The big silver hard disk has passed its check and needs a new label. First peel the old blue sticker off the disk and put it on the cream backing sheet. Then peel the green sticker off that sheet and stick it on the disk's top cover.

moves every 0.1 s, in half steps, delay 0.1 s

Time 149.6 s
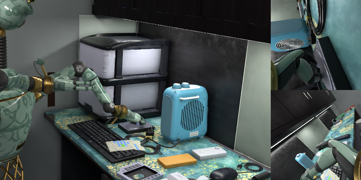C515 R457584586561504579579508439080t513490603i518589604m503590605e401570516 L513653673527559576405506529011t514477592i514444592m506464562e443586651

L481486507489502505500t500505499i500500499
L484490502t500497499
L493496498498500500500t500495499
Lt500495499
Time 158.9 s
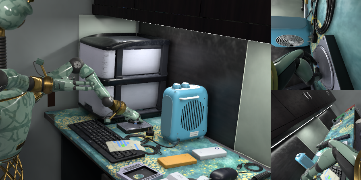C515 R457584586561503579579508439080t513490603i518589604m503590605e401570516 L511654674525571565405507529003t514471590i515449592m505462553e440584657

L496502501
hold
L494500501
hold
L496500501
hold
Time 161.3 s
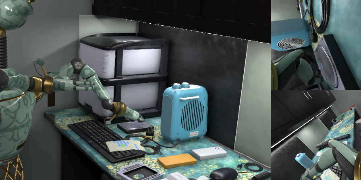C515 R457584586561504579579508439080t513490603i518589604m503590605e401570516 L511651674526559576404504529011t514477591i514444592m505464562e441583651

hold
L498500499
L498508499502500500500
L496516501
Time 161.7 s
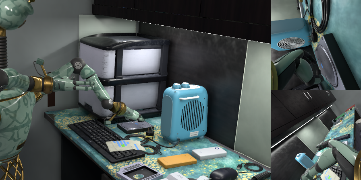C515 R457584586561504579579507439080t513490603i518589604m503590605e401570516 L511651674526560576404504529011t514477591i514444592m505464562e441583651

L496518501
L498514499
Lt501500500
hold
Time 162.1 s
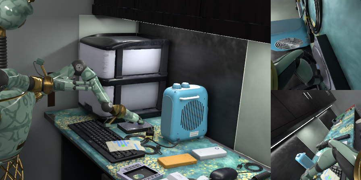C515 R456584586561503579579507439080t513490603i518589604m503590605e401570516 L511654674526559577404504529010t512477590i514444592m505464562e443585651

L498506500t503500500
hold
Lt503496500i501504500
Li500505500
Lt502496500
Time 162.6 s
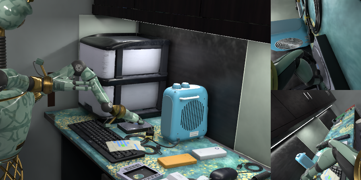C515 R456584586561503579579508439080t513490603i518589604m503590605e401570516 L511654674526559577404504529010t512477590i514444592m505464562e443586652

Li501505500
L496506501i501506500
Lt501498500
Lt501502500i500503499
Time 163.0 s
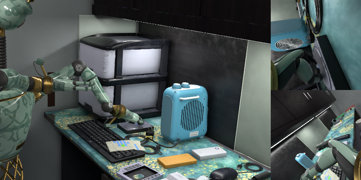C515 R457584586561503579579508439080t513490603i518589604m503590605e401570516 L511654674526559577404505529005t513473590i515447593m505464562e443585651

Lt501499499i501505497m500500499
Lt501496498i501507496m500500497
hold
Lm500500497
Lm500500497
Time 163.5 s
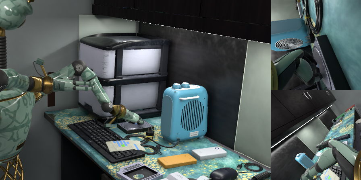C515 R457584586561503579579508439080t513490603i518589604m503590605e401570516 L511654674526559577404505529003t514472589i515449591m505464559e443585652

hold
Lm500500497
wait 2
Lt502494498i502509496m500499498
Lt502492497i502511495
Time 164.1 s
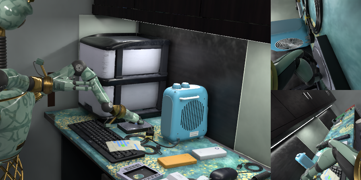C515 R457584586561503579579508439080t513490603i518589604m503590605e401570516 L511654674526559577404505529003t514472589i515449592m505463554e443585652

hold
Lm500499499
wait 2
Lt502490495i503513493
hold
Lt502489495
hold
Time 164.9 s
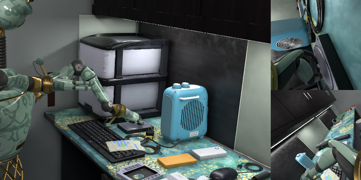C515 R456584586561503580579507439080t513490603i518589604m503590605e401570516 L511653674527558577404506529004t513472590i521449592m505462553e443585652

hold
Lt501494497i498506498
Lt501495498i498504499
Lt501496499i498503500
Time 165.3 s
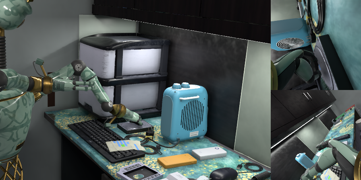C515 R456584586561503579579508439080t513490603i518589604m503590605e401570516 L511653674527559576404506529000t514465588i519458588m505462553e443585652

Lt500504503i497493504m500503508
hold
L499500502500500500500m500502507
Li498495504
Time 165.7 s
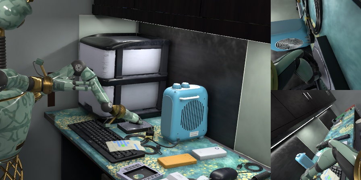C515 R456584586561503579579508439080t513490603i518589604m503590605e401570516 L511654674526559576404505529000t514468589i516455590m505465560e443585651

Li498496503m500499501
Lt501501501m500499501
hold
Lm500499501
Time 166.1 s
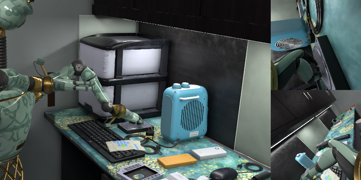C515 R457584586561503579579508439080t513490603i518589604m503590605e401570516 L511654674526559576404505529000t514469590i515451592m505464562e443585652

hold
Lt501504501i499496500
L498498499t501511501i498491499
L496492499t501512502i498490499
L492486502498500500500t501511501i499495499
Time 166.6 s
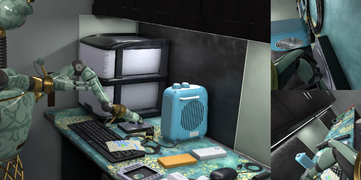C515 R457585586561504579579508439080t513490603i518589604m503590605e401570516 L511654674526559576404505529011t515476591i514443592m505463562e442584651

L488484503496500499500t500504499i500501499
L490490500t499498499
L494494499
Li500501500
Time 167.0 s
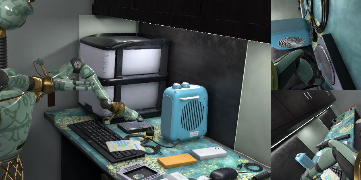C515 R456584586561503579579507439080t513490603i518589604m503590605e401570516 L510651674526561575404506529013t514479591i514444591m505463562e441582653

Lt500498500
L498500499500502500500
L500500500498510500500
L501500504497520503500
L504500507497524503500
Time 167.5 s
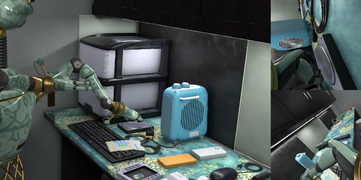C515 R457584586561504579579508439080t513490603i518589604m503590605e401570516 L510652674529561574405505532011t514477591i514444592m505463562e440582654

L504502507496524501500
L501500504498516500500
hold
hold
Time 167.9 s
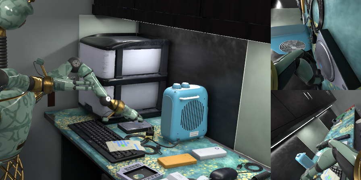C515 R457584587561504580579507439080t513490603i518589604m503590605e401570516 L512652676539564567412505547011t514477591i514444592m505463562e436584662

hold
hold
hold
L500498498
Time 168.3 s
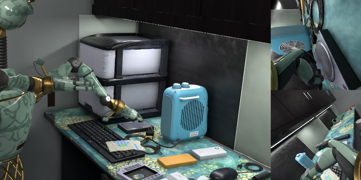C515 R457584586561504579579508439080t513490603i518589604m503590605e401570515 L512652675539563567412505547011t514477591i514444592m505463562e436584662

hold
hold
hold
hold
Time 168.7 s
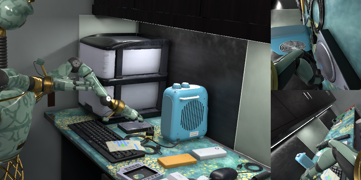C515 R457584586561504579579508439080t513490603i518589604m503590605e401570516 L512652675539563567412505547011t514477591i514444592m505463562e437584662

L499506502500502498500
L499514504
L497514503500502500500
L498508499
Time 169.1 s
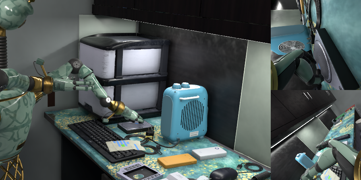C515 R457584586561504579579508439080t513490603i518589604m503590605e401570516 L512654676540563566412505548011t514477591i514444592m505463562e437586663

hold
L498504499
Lt502501500
hold
Lt503498500i501504500
Lt502496500i500505500
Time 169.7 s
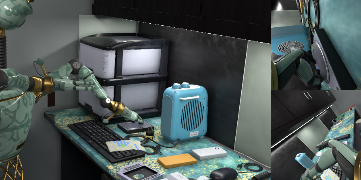C515 R457584586561503579579508439080t513490603i518589604m503590605e401570516 L512654676540563566413505548011t513477590i514444591m505463562e437587664

Lt502496501
Li501505500
Li501505500
Lt502498500
Lt501501499i500502499
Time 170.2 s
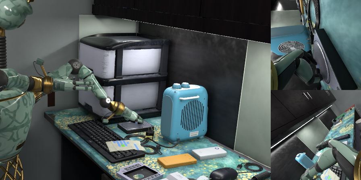C515 R456584586561503579579508439080t513490603i518589604m503590605e401570516 L512654676540563566413505548005t513473590i515449592m505463562e437587664

Lt501499499i500503498m500500498
Lm500500497
hold
Lm500500497
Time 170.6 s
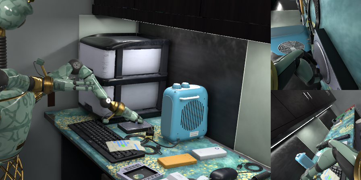C515 R457584586561504579579508439080t513490603i518589604m503590605e401570516 L512654676540563566413505548004t514473590i515450591m505463561e437587664

Lt501498500m500500497
Li500504499
hold
hold
hold
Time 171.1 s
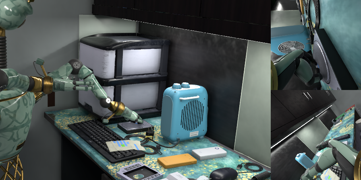C515 R457584586561503579579508439080t513490603i518589604m503590605e401570516 L512654676540563566413505548004t514473590i515450592m505463557e437587664

L496502501
Lm500500499
L496500501
hold
L496498499
hold
L498496499
L498494499
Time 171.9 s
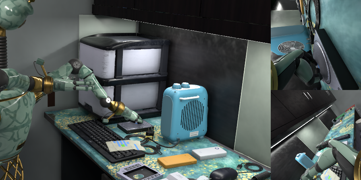C515 R457584586561504579579508439080t513490603i518589604m503590605e401570516 L512654676540564566413505548004t514473590i515450592m505463556e437586663

Lm500500501
Li500502500
L498498499t500499500
Lt501500501i500499501m500500506
Lt500497500i500501500m500500504
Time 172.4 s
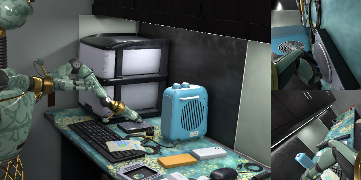C515 R457584586561504579579508439080t513490603i518589604m503590605e401570516 L512653676540563566413505548000t514471590i516454591m505463557e437586663

Lt500503501i499493501m500500505
L496496499t500506500i499491500
L496492499
L498490499505496497500
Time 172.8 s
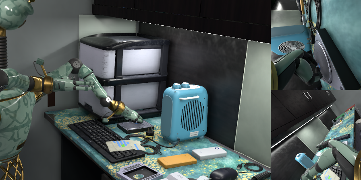C515 R457584586561504579579508439080t513490603i518589604m503590605e401570515 L512653676540563566413505548006t515474590i515447591m505464562e436585663

L495492497511492495500
L495496497510494498500
hold
hold
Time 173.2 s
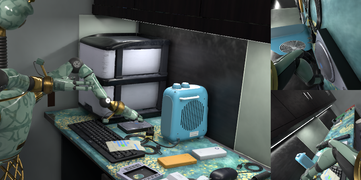C515 R457584586561503579579508439080t513490603i518589604m503590605e401570516 L512652676539559571411504545010t515477590i515445591m505464563e438584660

hold
hold
L495506497500498498500
L495514495500496498500
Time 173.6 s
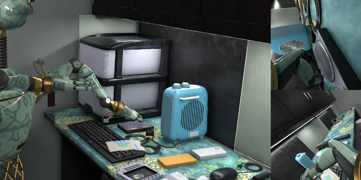C515 R457584586561504579579508439080t513490603i518589604m503590605e401570516 L512652676539559571411504545010t515477590i515445591m505464563e438585660

L495514497
L498510499
hold
hold
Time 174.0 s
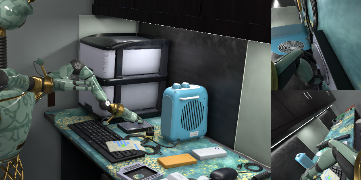C515 R456584586561503579579508439080t513490603i518589604m503590605e401570516 L512654676538559572410505543010t513476590i515445591m505464563e439586660

Lt502501501
hold
Lt502497501i500504500
Lt502496501
Li501505500
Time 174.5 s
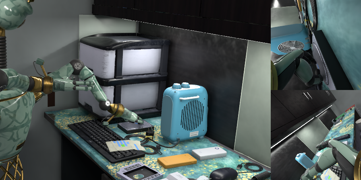C515 R457584586561503579579508439080t513490603i518589604m503590605e401570516 L512654676538559572410505543008t513475590i515446591m505464563e439586660

Li501505500
Li500500501
Lt502498500i500499500
Lt501502500i500501499
Lt502500499i501504498m500500498
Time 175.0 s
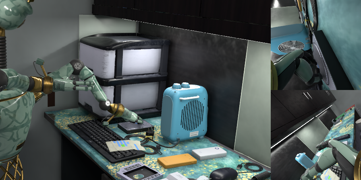C515 R456584586561503579579508439080t513490603i518589604m503590605e401570516 L512654676538559572410505543004t513472590i515448591m505464563e439586660

Lm500500497
Lt502499500i501505499
Lm500500497
Lt501498500m500500497
L494506501500500502500
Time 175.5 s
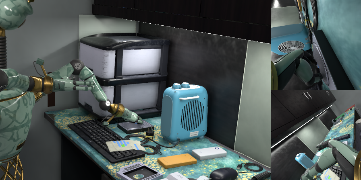C515 R457584586561503579579508439080t513490603i518589604m503590605e401570516 L512654675538559572410505543004t514473589i515449591m505464560e439586660

L496506501
Lt501497499i500505498m500500497
Lt501496499i501505498
Lt502494498i502508497
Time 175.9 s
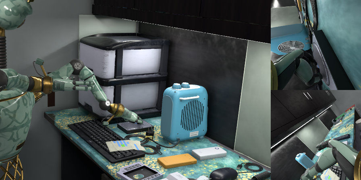C515 R456584586561503579579508439080t513490603i518589604m503590605e401570516 L512654675538559572410505543004t514473590i515450591m505463556e440586660

Lt502493497i502509496m500499498
Lt502492497
L496506501
Lm500499499
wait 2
Lt501491496i501510495
Lt502490496
Li502511495
hold
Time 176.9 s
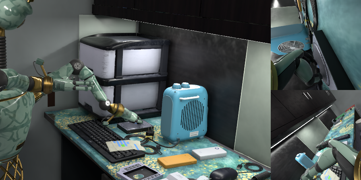C515 R456584586561503579579508439080t513490603i518589604m503590605e401570516 L512654675538559572410505543004t514473590i515450592m505462553e439586660

hold
Lt502489495i502511494
Lt502489494
Li501512493
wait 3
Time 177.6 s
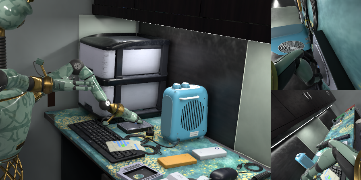C515 R457584586561503579579508439080t513490603i518589604m503590605e401570516 L512654675538559572410505543004t514473590i515450592m505462553e439586660

Lt502488494
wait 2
Li503513493
L498504500
L498502500
hold
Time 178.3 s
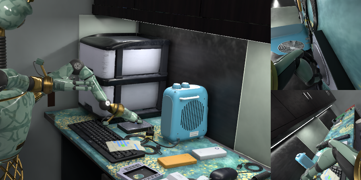C515 R456584586561503579579508439080t513490603i518589604m503590605e401570516 L512654675538559572410505543004t513473590i515450592m505462553e439586659

L496500501
hold
hold
L496498499
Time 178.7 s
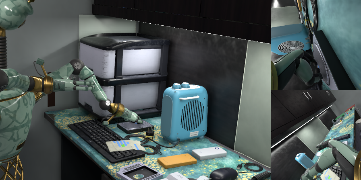C515 R457584586561504579579508439080t513490603i518589604m503590605e401570516 L512654676538559572410505543004t514473590i515450592m505462553e439586659

hold
Lt502489494i502511493
Lt502493497i502507496
Lt501495497i501506496
hold
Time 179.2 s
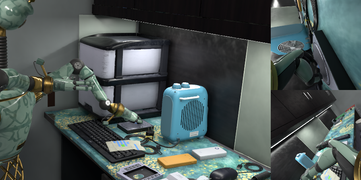C515 R457584586561504579579508439080t513490603i518589604m503590605e401570516 L512654676537559572410504543004t514473590i515450592m505462553e439585659

L498498499
hold
hold
L498496499
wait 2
L496498499t501496499i501503499
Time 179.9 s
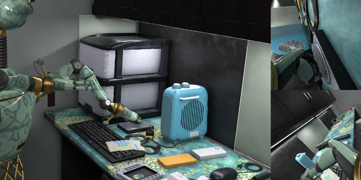C515 R457584586561503579579508439080t513490603i518589604m503590605e401570516 L512654676538559572410504543000t515468588i516456589m505462553e439585659

Lt500501503i499496503m500502510
Lt500501502i499499502m500502509
L498498499t500502502i499496502m500500505
Lm500500502
Li500498501m500500502
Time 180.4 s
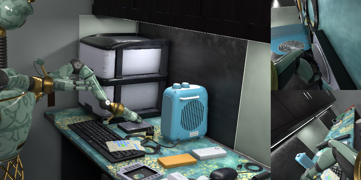C515 R457584586561504579579508439080t513490603i518589604m503590605e401570516 L512653676537559572410504543000t515469590i516453591m506463561e439585659

Lm500500502
hold
L498496499t500508501i499492500
L498492499
L498490499500502500500
L496488501498508500500
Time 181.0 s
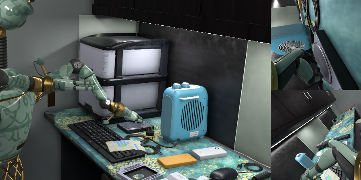C515 R457584586561504579579508439080t513490603i518589604m503590605e401570516 L512653676538559572410505543006t515474591i515447592m506463562e439584659

L496490501498508500500
L498494499500504498500
hold
L498498499
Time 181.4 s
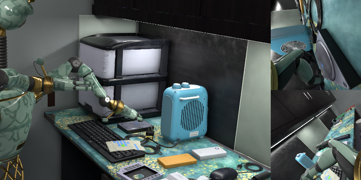C515 R457584586561504579579507439080t513490603i518589604m503590605e401570516 L512651676541560569412505547011t515477591i515444592m506463562e437584661

hold
L496500499500496500500
L496504501500490500500
L496510501500490500500
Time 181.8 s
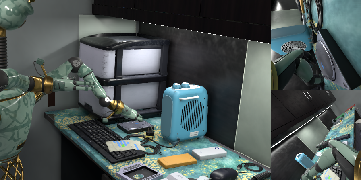C515 R457584586561504579579508439080t513490603i518589604m503590605e401570516 L512651676540559570412505546011t515477591i515444592m506463562e437584661

L498514499
L498514499
L498512500
L496510501
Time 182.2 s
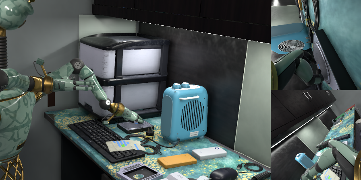C515 R457584586561503579579508439080t513490603i518589604m503590605e401570516 L512654676537559572410505542010t514477591i515444592m506463562e439586659

Lt501501500
L498508500
Lt503501501
Lt503501501
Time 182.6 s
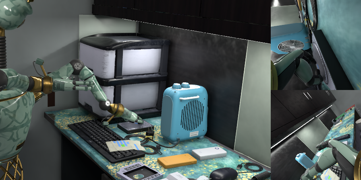C515 R456584586561503580579508439080t513490603i518589604m503590605e401570516 L511654676537559572410506542010t512476590i514444591m506463562e440586659

hold
Lt504502501
Lt504502502
Lt505502502
Li500500501
Lt503498502i500504501
Lt502496501i500505500
Li501505500
Li501506499
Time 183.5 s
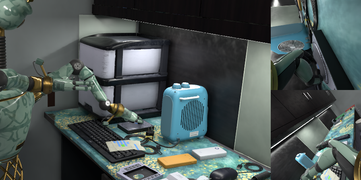C515 R456584586561503579579508439080t513490603i518589604m503590605e401570516 L511654676537559572410505542008t513476590i514446592m506463562e440586659

hold
Lt502498500
Lt501501500i500502499
Lt502499499i501504498m500500498
L496510501t502497499i501505498m500500497
Lt502497499
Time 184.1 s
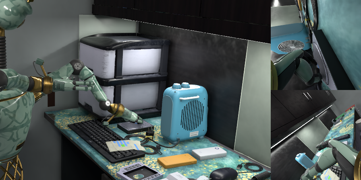C515 R456584586561503579579508439080t513490603i518589604m503590605e401570516 L512654676537559572410506542004t513473590i515449591m506463561e440586659

Lm500500497
Li501505498m500500497
hold
hold
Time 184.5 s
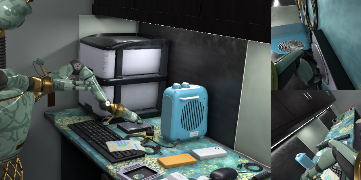C515 R456584586561503580579508439080t513490603i518589604m503590605e401570516 L512654676537559572410506542004t513473590i515450591m506463558e440586659

Lt502494498i501508497m500500497
Lt503492497i502509496
hold
Li502510495m500499498
L497510503t502491496
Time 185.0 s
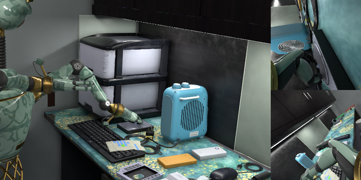C515 R456584586561503579579508439080t513490603i518589604m503590605e401570516 L511654676537559572410506542004t513473590i515450591m506462553e440586659

hold
hold
Lt502490495i502511494
hold
Lt503489495
hold
hold
Lt503487494i503513493
hold
Li503514493
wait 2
L497510503500494502500
L499510502500488502500
L499510502500486502500
